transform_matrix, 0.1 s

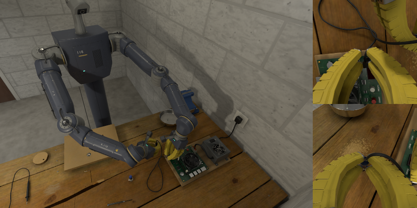R 696 84 43, -20 81 -56, 97 24 0, 5. L 805 87 56, 0 -35 -94, -97 21 -8, 8. Camera 1117 -295 871, -57 48 -67, 62 79 4
right matrix: -0.136 0.971 -0.199 0.696 0.540 0.240 0.806 0.084 0.830 0.002 -0.557 0.043; gripper: 0.005
left matrix: -0.225 -0.974 0.002 0.805 -0.914 0.210 -0.347 0.087 0.337 -0.080 -0.938 0.056; gripper: 0.008

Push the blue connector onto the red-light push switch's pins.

right matrix: -0.133 0.971 -0.199 0.695 0.547 0.239 0.802 0.084 0.827 -0.002 -0.563 0.043; gripper: 0.000
left matrix: -0.225 -0.974 0.002 0.805 -0.914 0.210 -0.347 0.088 0.337 -0.080 -0.938 0.056; gripper: 0.000
